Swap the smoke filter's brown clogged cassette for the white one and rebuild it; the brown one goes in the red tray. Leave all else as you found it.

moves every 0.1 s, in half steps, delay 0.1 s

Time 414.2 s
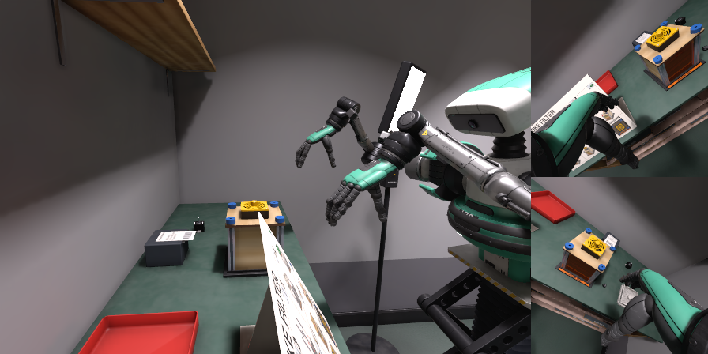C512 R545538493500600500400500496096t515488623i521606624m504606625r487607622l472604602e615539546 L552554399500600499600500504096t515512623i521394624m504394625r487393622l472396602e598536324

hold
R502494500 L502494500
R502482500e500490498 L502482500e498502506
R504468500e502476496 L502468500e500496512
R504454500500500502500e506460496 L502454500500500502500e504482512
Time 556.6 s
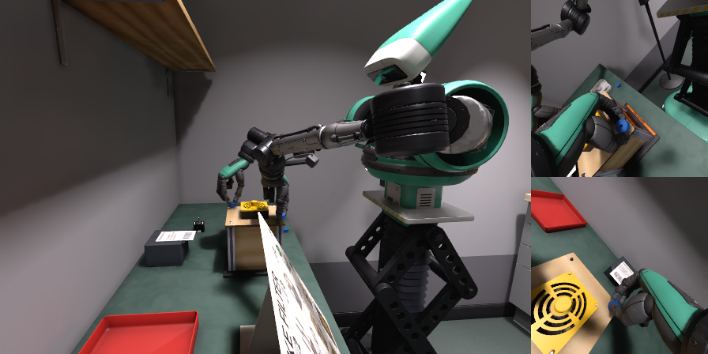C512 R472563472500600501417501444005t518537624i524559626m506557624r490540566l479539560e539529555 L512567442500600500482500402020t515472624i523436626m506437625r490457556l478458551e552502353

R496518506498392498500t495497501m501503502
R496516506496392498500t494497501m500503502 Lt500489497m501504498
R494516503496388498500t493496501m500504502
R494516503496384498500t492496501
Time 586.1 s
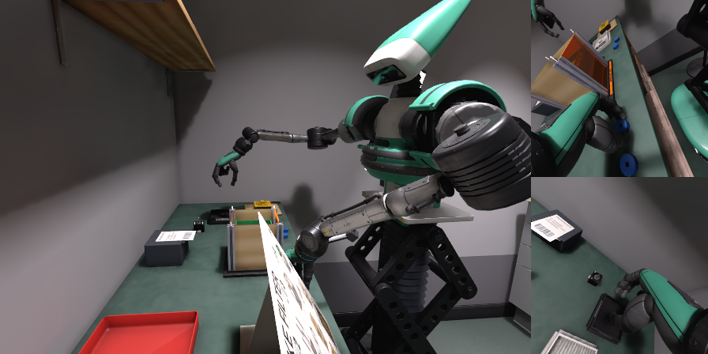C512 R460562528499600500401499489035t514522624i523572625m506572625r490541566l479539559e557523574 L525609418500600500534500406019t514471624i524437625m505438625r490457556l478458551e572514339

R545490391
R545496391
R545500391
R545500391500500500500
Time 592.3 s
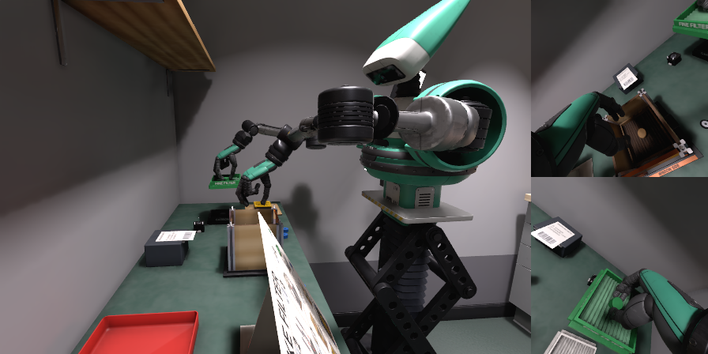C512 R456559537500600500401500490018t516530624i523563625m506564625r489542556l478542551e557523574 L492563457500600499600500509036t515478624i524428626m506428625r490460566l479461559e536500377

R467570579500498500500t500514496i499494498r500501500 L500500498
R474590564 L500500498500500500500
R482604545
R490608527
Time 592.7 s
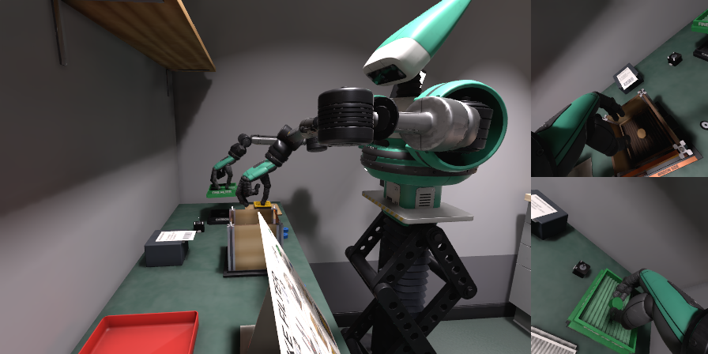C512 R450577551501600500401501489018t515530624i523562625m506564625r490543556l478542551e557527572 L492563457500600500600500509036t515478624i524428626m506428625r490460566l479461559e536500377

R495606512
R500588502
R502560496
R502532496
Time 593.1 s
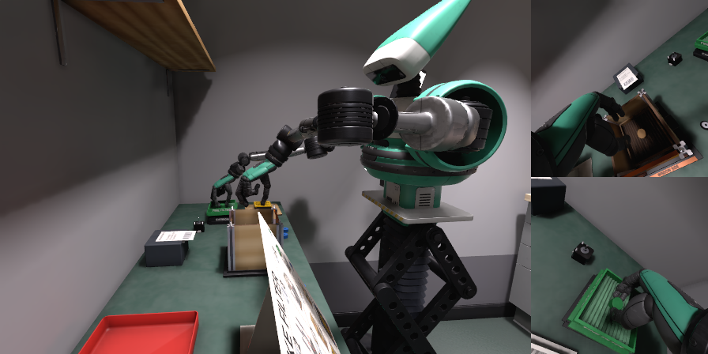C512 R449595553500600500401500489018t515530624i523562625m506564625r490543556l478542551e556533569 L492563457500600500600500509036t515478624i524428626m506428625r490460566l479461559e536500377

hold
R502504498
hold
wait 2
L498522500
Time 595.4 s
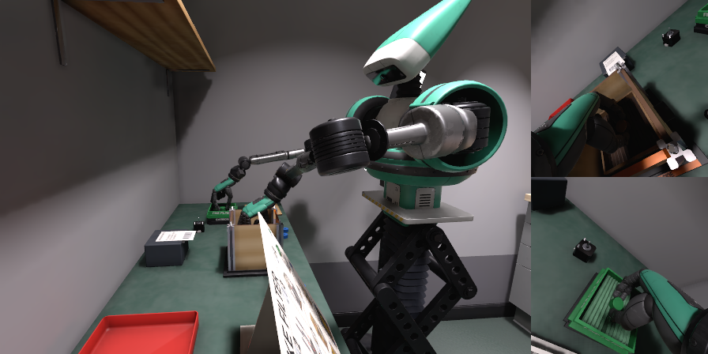C512 R449596553500600500401500489022t515528624i523564625m506566625r490543556l478542551e556534569 L492590457500600500600500509024t515473624i524434626m506434625r490460566l479461559e535514381

Rt500494500i500507500m500507500r500498503l500499503 Lt501485497i499508498m499508498r500500497l501500497
Rm500506500r500499503 Lt501487497i499506499
Ri500505500r500498507l501498506 Lr500500497l501499497
Rl501499503 Lt501487496r500500497
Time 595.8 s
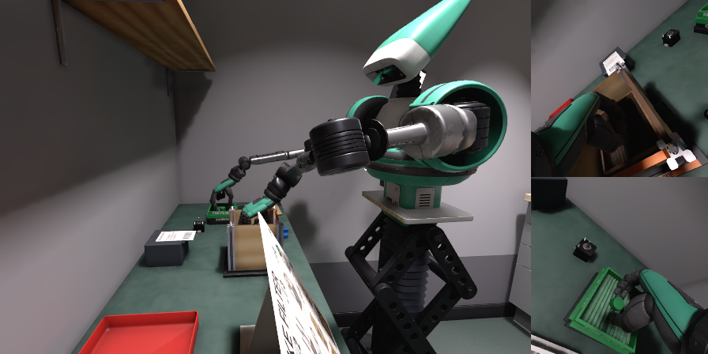C512 R449596553500600500401500489034t515522624i523571625m506572625r490541560l478540555e556534569 L492590457500600500600500509019t515471624i523437625m506436625r490460563l479461556e535513381

R500490500r500500504l500500503 L500490500m500507497l500500498
R500474500r500500502l500500502e499484508 L500476500i499506498r500500497l500500498
R500448500500498500500r500500502 L500456500l500500498
R500422500500496500500 L500440500t501487496r500499497l500499498
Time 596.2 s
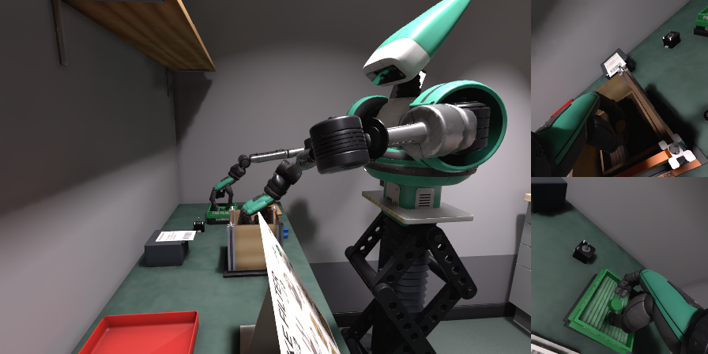C512 R449591553500600500401500489035t515522624i523572625m506573625r490541565l478540558e556531570 L491586457500600500600500509019t515471624i523437625m506436625r490460559l479460554e535511380

R500402500500496500500l501500501 L502430500t501486496l500499498
R498390500500494500500r500499501 L502426500e501460494
R498386500500492500500 L500426500r499499498l500499499e503458490
R498386500500492498500 L500426500e505462490
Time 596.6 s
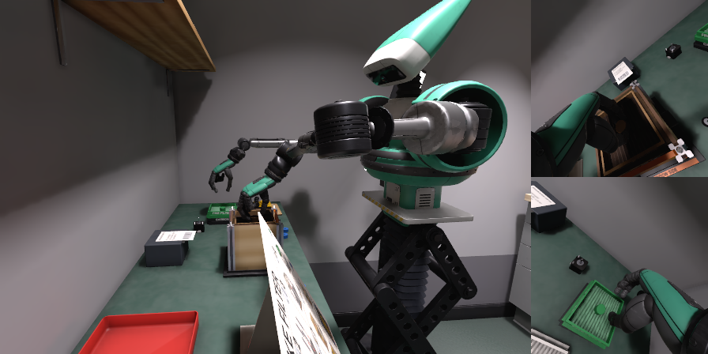C512 R449567553500600500401500483035t515522624i523572625m506573625r490540566l479540559e556525573 L492569457500600500600500509019t515471624i523437625m506436625r490458557l478459551e536504378

R498382500500494498500 L500422500e505464492
R500384500500494500500 L500420500e504462494
R502388498500492500500 L500436498
R502380496500492500500 L500456500
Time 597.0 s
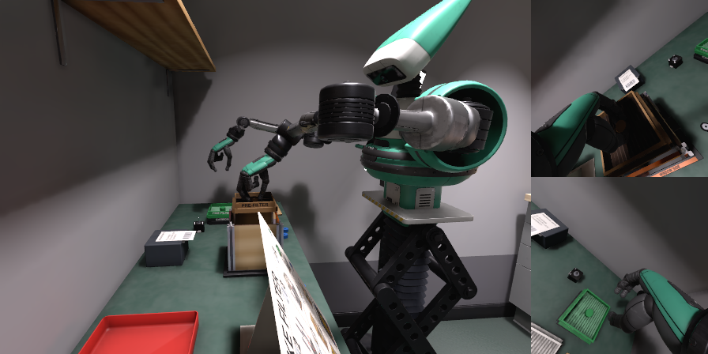C512 R449545553499600501402500479035t515522624i523572625m506573625r490540566l479540559e553519573 L492555457500600500600500509019t515471624i523437625m506436625r490458556l478458551e537497377

R507386491500492498500 L500484500
R513388485500492498500 L500496500
R522390480500492500500 L500498500
R532394473500490500500e488462495
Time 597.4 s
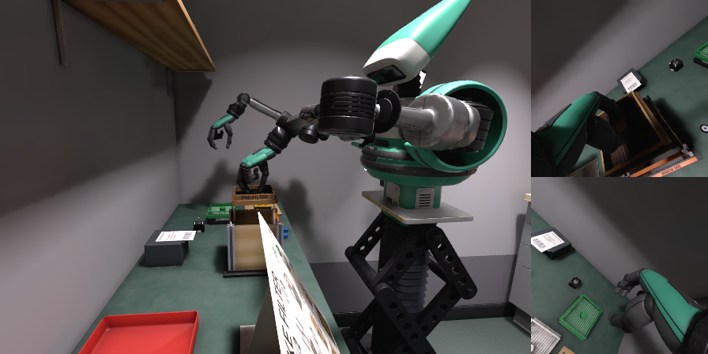C512 R452522550500600501404500474036t515522624i523572625m506573625r490540566l479540559e549512570 L491553457500600500600500509019t515471624i523437625m506436625r490458556l478458551e537496377

R541400463498490500500e494466497
R552408456500490500500e494472497
R561420447500490500500e498480500
R567430440500490498500e502478502
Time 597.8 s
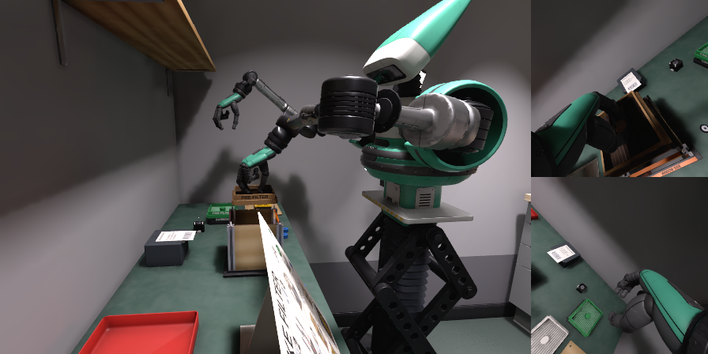C512 R463503541499600501406499466036t515522624i523572625m506573625r490540566l479540559e548506570 L492553457500600500600500509019t515471624i523437625m506436625r490458556l478458551e537496377

R574444434498490498500
R578458430498492500500
R582470429500492500500
R585480427500492498500
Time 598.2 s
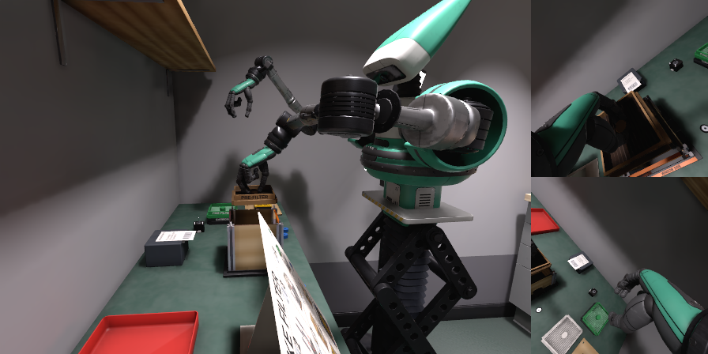C512 R479493527499600501408499460036t515522624i523572625m506573625r490540566l479540559e550504572 L492553457500600500600500509019t515471624i523437625m506436625r490458556l478458551e537496377

R576488434498492498500
R559494449
R537500467498498498500 Lt500486496r500499499
R515500485
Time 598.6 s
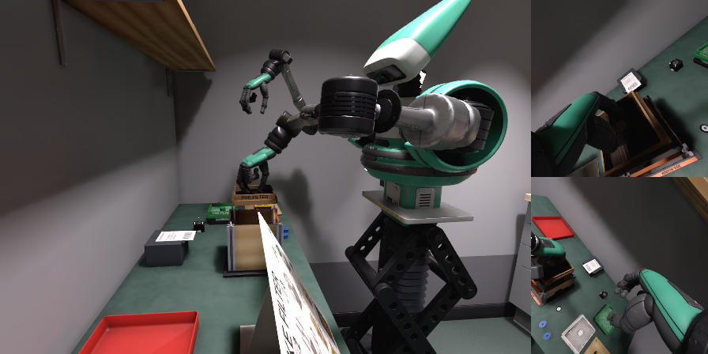C512 R492491516499600501410500457036t515522624i523572625m506573625r490540566l479540559e551504572 L492553457500600500600500509019t515471624i523437625m506436625r490458556l478458551e537496377

hold
R500500500
hold
hold
hold
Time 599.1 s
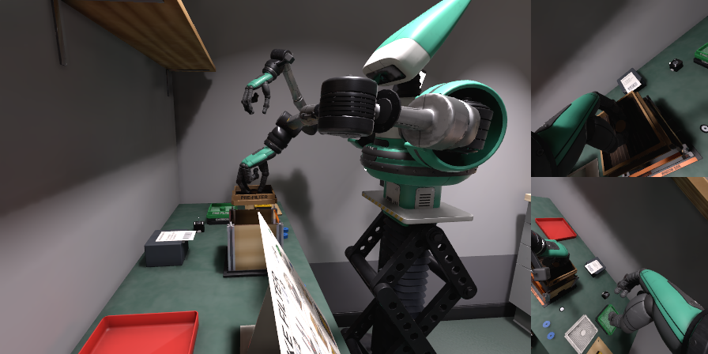C512 R492492515500600500410500457036t515522624i523572625m506573625r490540566l479540559e550504572 L492553457500600500600500509019t514471624i523437625m506436625r490457556l478458551e537496377

B499502496
B496508483
B493517465
B490525449
B488531439
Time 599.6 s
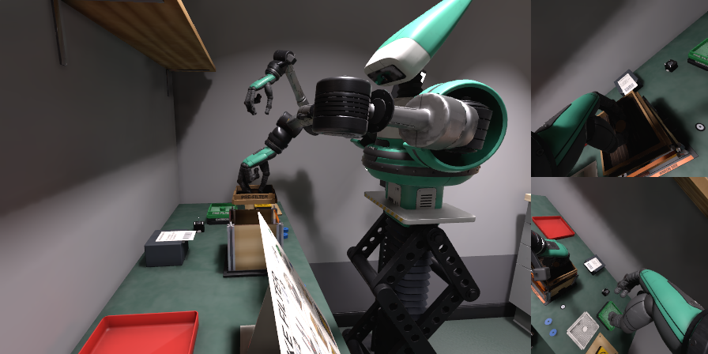C512 R498492520500600500407500463036t515522624i523572625m506573625r490540566l479540559e564504571 L493554462500600500600500502019t514471624i523437625m506436625r490457556l478458551e533496377

B487533434
B487532435
B489528443
B491522456
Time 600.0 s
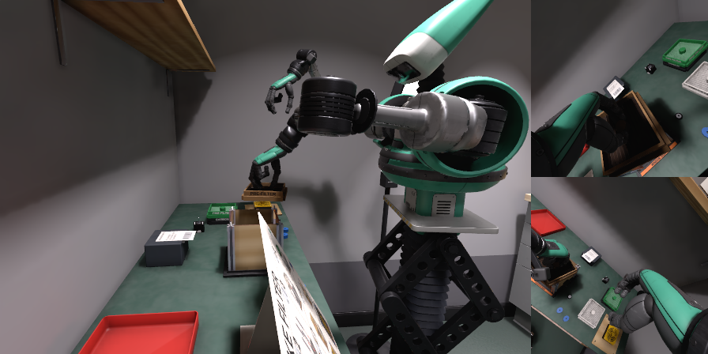C512 R518491523500600500402500481036t515522624i523572625m506573625r490540566l479540559e591504563 L503553467500600500599500484019t514471624i523437625m506436625r490457556l478458551e525496379

B495513474
hold
hold
hold
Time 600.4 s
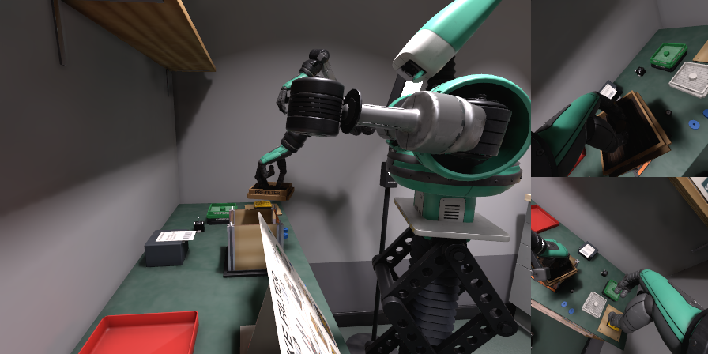C512 R524491524500600500401500487036t515522624i523572625m506573625r490540566l479540559e597504561 L505553469500600500597500477019t514471624i523437625m506436625r490457556l478458551e523496379

hold
hold
hold
hold
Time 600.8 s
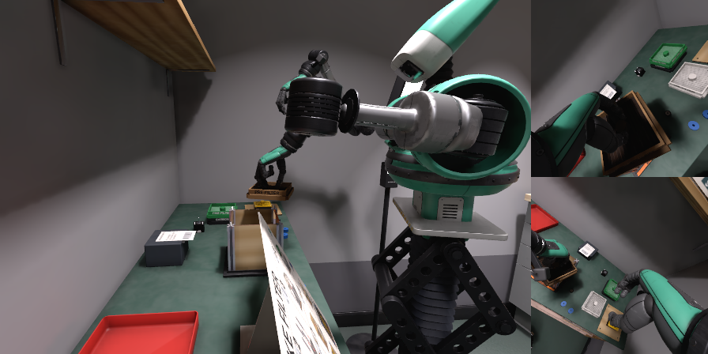C512 R524492525500600500401500487036t515522624i523572625m506573625r490540566l479540559e597504561 L505553470500600500597500477019t514471624i523437625m506436625r490457556l478458551e523496379

hold
hold
L489498480500498500500
L477498456500496500500
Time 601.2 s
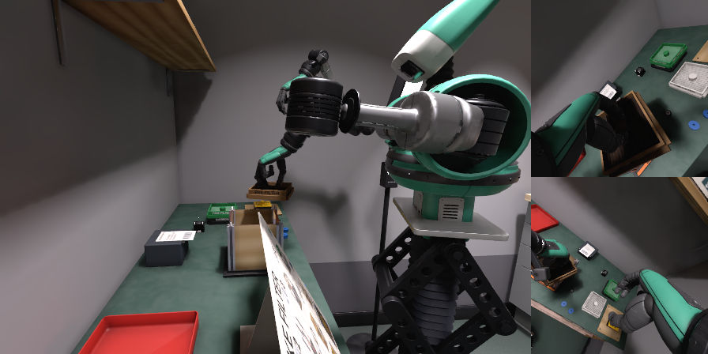C512 R524492525500600500401500487036t515522624i523572625m506573625r490540566l479540559e597504561 L505553470500600500597500477019t514471624i523437625m506436625r490457556l478458551e523496378

L460498427500492500500
L450500409500490500500e514498421
L444500400500490500500
L444498400500490500500
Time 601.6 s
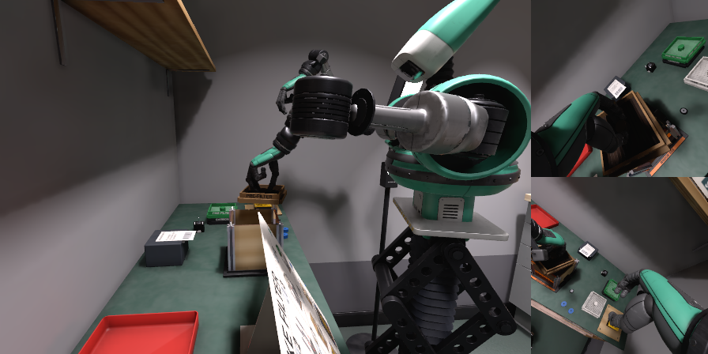C512 R524492525500600500401500487036t515522624i523572625m506573625r490540566l479540559e597504561 L496553454500600500599500483019t514471624i523437625m506436625r490457556l478458551e526496362

L443498398500488500500
L441498399500488500500e532504427
L441498399498488500500e534502434
L444498400498490500500e535504440
